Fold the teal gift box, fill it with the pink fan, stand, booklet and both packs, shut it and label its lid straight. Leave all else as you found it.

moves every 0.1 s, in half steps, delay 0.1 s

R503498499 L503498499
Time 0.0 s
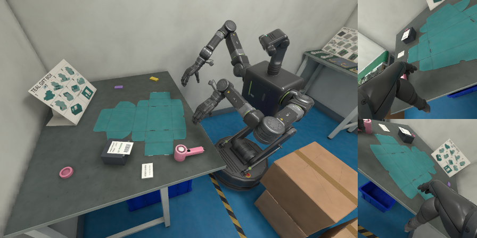C543 R525654516500600500409500458096t515488623i521606624m504606625r487607622l472604602e592582587 L536662431500600500591500542096t515512623i521394624m504394625r487393622l472396602e597626373

hold
R500496504499502502500
R497494512499504502500e505510509
R491494518496508503500e506520516
R488494525496512503500e507528521
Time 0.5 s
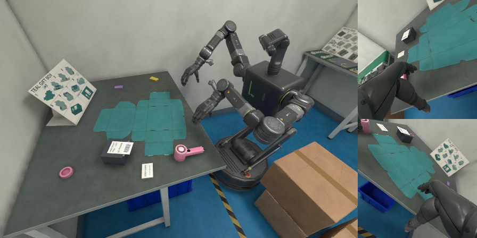C543 R524653518499600499408499460096t515488623i521606624m504606625r487607622l472604602e593584589 L536662431500600500591500542096t515512623i521394624m504394625r487393622l472396602e597626373

R484494534496514505500e509534527
R481494540496516505500e512542530
R480496541493518505500e509548531
R478500541494520504500e505558531
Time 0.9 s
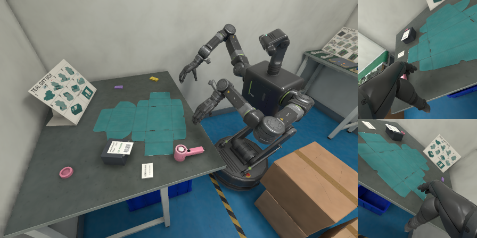C543 R519653525496600495404495471096t515488623i521606624m504606625r487607622l472604602e595593594 L536662431500600500591500542096t515512623i521394624m504394625r487393622l472396602e597626373

R476502540492522503500e500564531
R476510537492522503500e495570529
R473512534491520505500e491574524
R472514526494520504500e482574518
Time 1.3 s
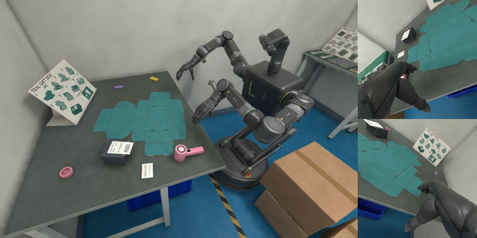C543 R513655533493599489401491486096t515488623i521606624m504606625r487607622l472604602e595606600 L536662431500600500591500542096t515512623i521394624m504394625r487393622l472396602e597626373

R468514516495518502500e472574511
R467514504495518502500e462574504
R464512496496516503500e455566496
R464508487500514504500e451558492
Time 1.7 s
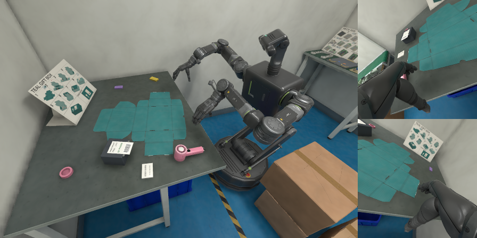C543 R506658535490598486401489499096t515488623i521606624m504606625r487607622l472604602e588621601 L536662431500600500591500542096t515512623i521394624m504394625r487393622l472396602e597626373

R463504480502512505500e443550484
R460496472503512508500e441540476
R462490468505510509500e441530471
R464480465506510510500e441518470 Le497498501
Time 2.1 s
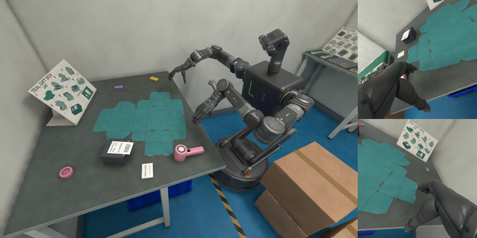C543 R497658530484598489401485507096t515488623i521606624m504606625r487607622l472604602e576629597 L536662431500600500591500542096t515512623i521394624m504394625r487393622l472396602e597626373

R465472466507510512500
R464460465510510516500
R468454465510508516500e447488463
R476460471509508513500e459482469
